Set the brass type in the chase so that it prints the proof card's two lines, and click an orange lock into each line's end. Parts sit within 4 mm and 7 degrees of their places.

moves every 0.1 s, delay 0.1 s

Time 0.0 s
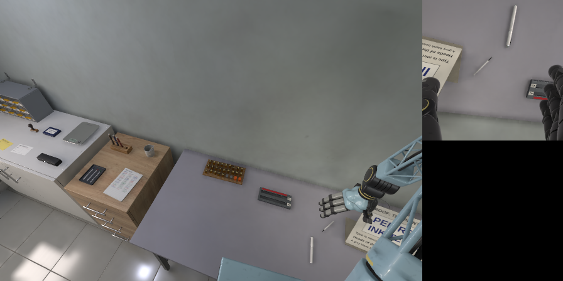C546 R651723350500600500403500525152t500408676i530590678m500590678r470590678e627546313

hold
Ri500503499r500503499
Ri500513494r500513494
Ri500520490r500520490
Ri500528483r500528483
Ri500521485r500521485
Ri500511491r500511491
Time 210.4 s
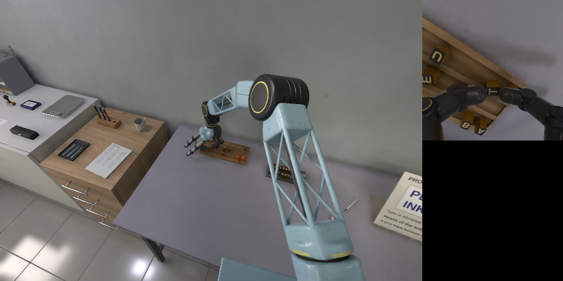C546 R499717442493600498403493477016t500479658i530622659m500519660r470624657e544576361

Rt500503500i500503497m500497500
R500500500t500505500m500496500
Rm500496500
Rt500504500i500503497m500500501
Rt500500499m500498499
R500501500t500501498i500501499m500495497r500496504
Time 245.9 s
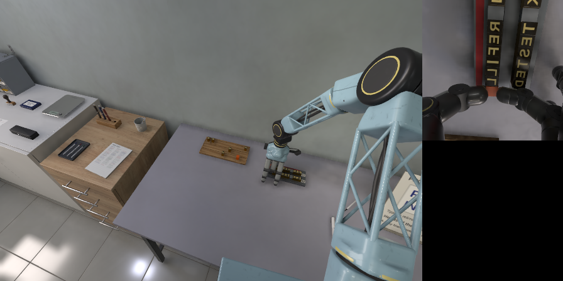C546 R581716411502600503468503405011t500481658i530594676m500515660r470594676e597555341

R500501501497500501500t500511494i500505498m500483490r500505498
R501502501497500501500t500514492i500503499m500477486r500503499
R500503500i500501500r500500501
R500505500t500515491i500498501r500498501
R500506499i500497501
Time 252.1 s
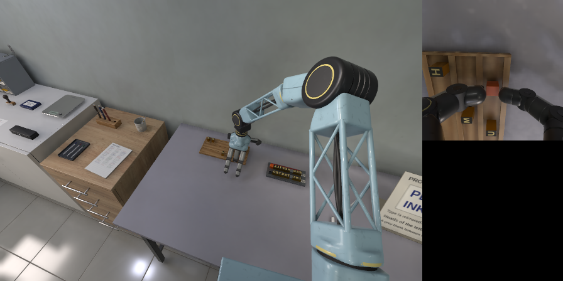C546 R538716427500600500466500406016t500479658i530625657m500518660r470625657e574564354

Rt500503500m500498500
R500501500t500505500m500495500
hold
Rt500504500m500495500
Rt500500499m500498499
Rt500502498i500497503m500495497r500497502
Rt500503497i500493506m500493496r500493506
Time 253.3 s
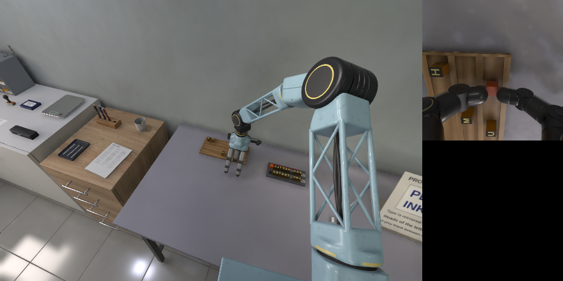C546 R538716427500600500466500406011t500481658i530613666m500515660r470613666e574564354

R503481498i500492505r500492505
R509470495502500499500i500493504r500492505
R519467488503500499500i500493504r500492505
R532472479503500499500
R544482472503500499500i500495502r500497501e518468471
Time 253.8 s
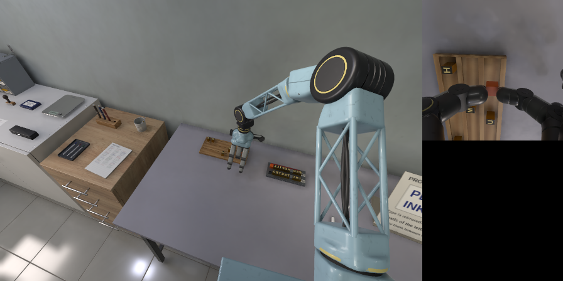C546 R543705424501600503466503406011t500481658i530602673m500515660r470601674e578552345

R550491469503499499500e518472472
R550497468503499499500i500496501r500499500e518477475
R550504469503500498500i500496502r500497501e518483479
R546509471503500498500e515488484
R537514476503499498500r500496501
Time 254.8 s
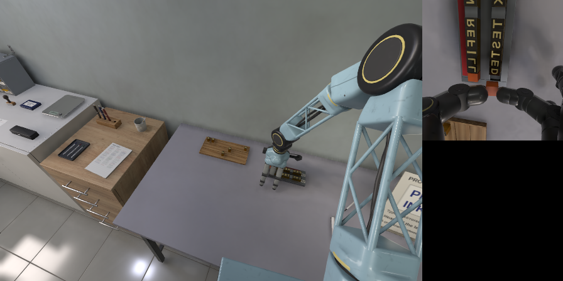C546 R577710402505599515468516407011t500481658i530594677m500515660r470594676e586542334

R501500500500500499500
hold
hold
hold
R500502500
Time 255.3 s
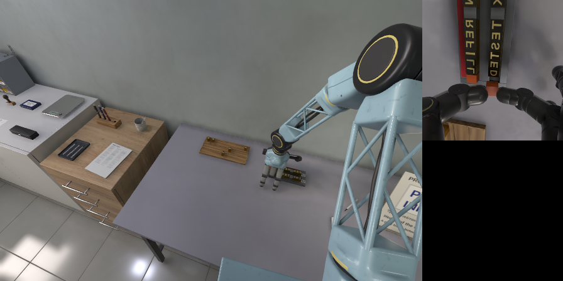C546 R577710402505599516468516407011t500481658i530594677m500515660r470594676e585542334

R499504501501500499500
R499506501501500498500
R499506500
R500506500500500498500
R501505500
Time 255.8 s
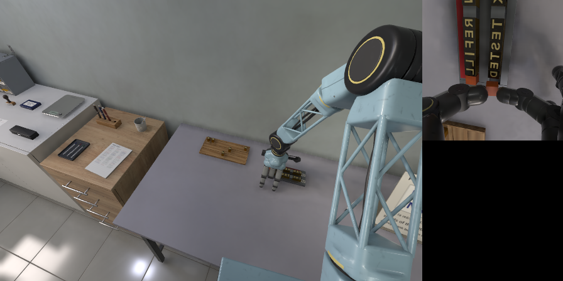C546 R577712402507598516469518407011t500481658i530594677m500515660r470594676e581543336

R500505499
R500504498499500501500
R501503497498500502500
R501502499497500502500
R502503500497500502500
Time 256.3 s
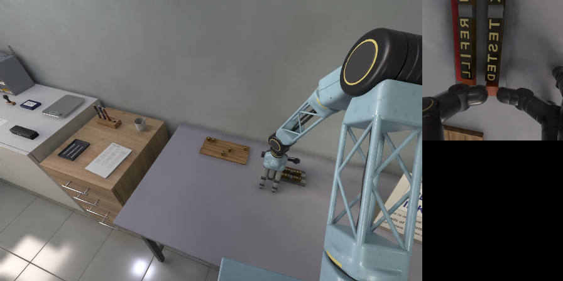C546 R577715402507599514469516406011t500481658i530594677m500515660r470594676e583544337

R501504501495500503500
R502504502493500503500
R502503502493500503500
R500501501495500502500
R500500500
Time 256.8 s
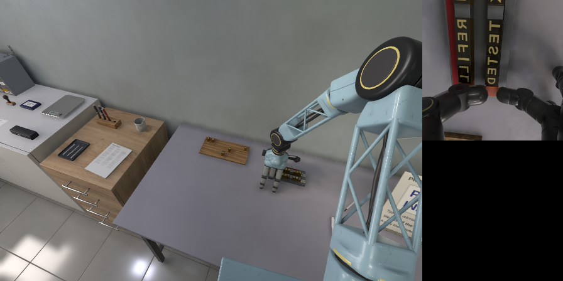C546 R578716402502600505468505405011t500481658i530594677m500515660r470594676e594550338

hold
hold
R500500500499500501500t500507496i500502499m500490495r500502499
R500501501497500502500t500511494i500505498m500483491r500505498
R501502501t500515491i500503498m500478486r500504499
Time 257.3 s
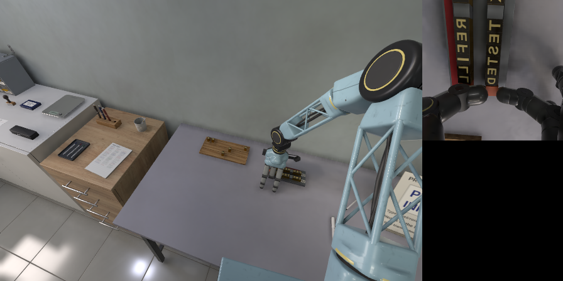C546 R578716402501600503468503405010t500481658i530595676m500515660r470595676e597551339

R501504500i500500499r500501500
R500505500i500498501m500477486r500498501
R500506500i500498501r500497501
R500507500
R500508499
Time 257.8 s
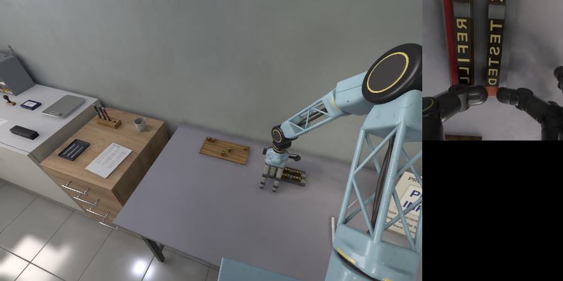C546 R578717403500600501468501405010t500481658i530596676m500515659r470596675e597552339

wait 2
R500505499
R500504499
R500502499
R500500499
R500499500
R500498500
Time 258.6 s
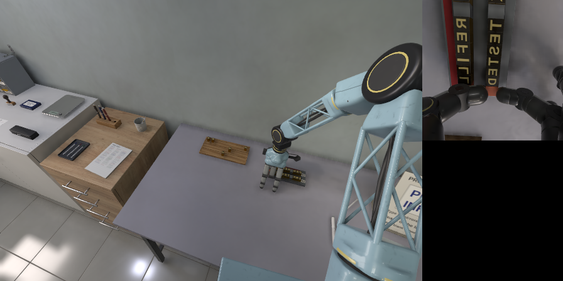C546 R578716402501600501468501405010t500481658i530595676m500515660r470595676e597552339

R500497500
R500498500500500500500
R500498500
hold
hold
R500500500
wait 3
Rt500510495m500485492
Rt500502499m500497499
Rt500499500m500501500
hold
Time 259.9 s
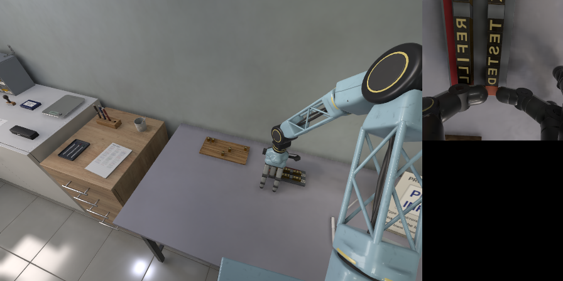C546 R578716403501600501468501405010t500481659i530595676m500515661r470595676e597552339

Rt500498500m500502500
Rt500498500i500502499m500502500r500502499
Rt500497500i500512494m500503500r500512494
hold
Rm500502500
Rt500498500
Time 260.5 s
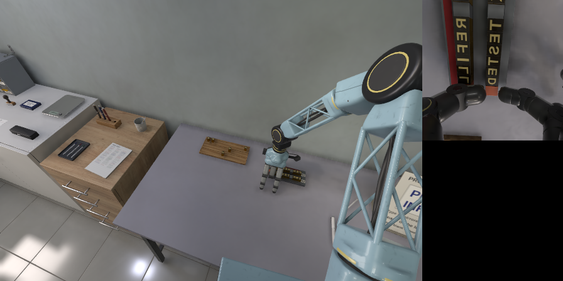C546 R578716403501600501468501405016t500479658i530606671m500518661r470606670e597552339

R500497500
R500488500t500498500
R500477500t500499500i500506496r500506497
R501466499t500501500i500511492r500511492
R502457500t500502500i500513490r500512491
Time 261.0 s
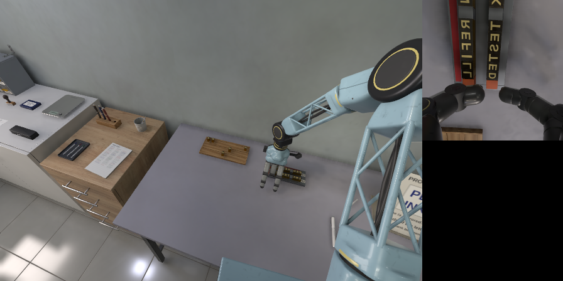C546 R578708403501600501468501405018t500477658i530612667m500519661r470612667e598547334

R503449499i500511492r500510492
R505445500i500507494r500508494
R508444500i500504497
R515448500i500502498r500502498
R525456499
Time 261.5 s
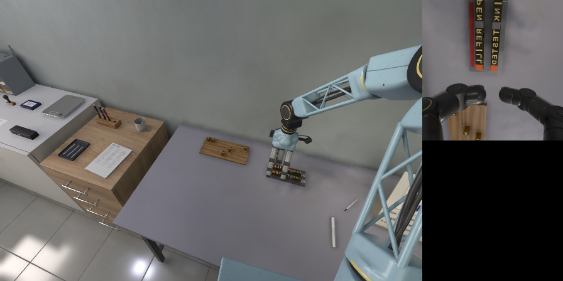C546 R582681403501600502468502405017t500479658i530624657m500519661r470624657e599533318

R533468499498500501500r500501499
R537484499r500504496
R533496499
R525501500
R516500500500501500500
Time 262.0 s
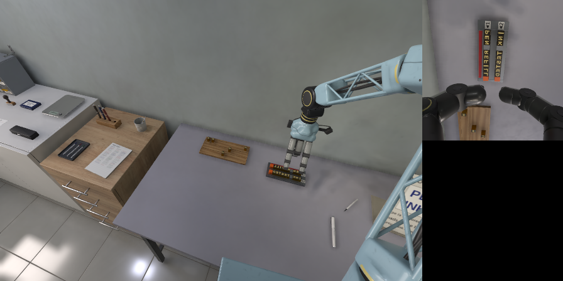C546 R597673402500600500468500405017t500479658i530624657m500519661r470622659e606531312

hold
hold
hold
hold
hold
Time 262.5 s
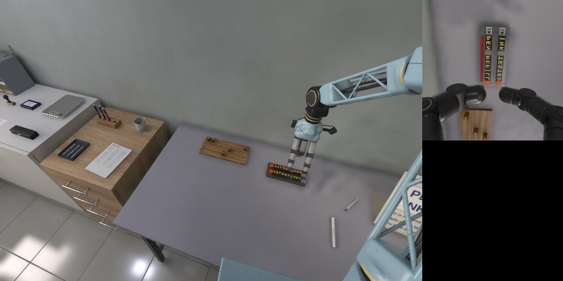C546 R599673402500600500468500405017t500479658i530624657m500519661r470622659e607532311

hold
hold
hold
hold
hold
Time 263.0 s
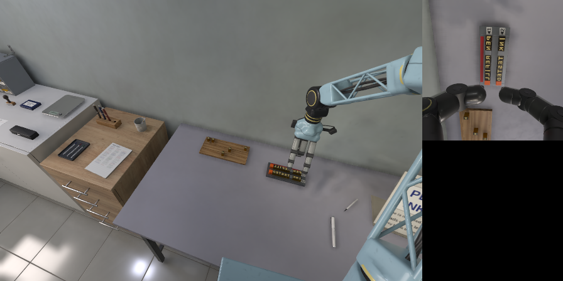C546 R599673402500600500468500405017t500479658i530624657m500519661r470622659e607532311

hold
hold
hold
hold
hold
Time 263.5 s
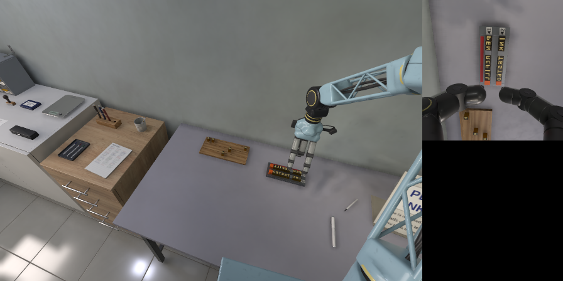C546 R599673402500600500468500405017t500479658i530624657m500519661r470622659e607532311

done
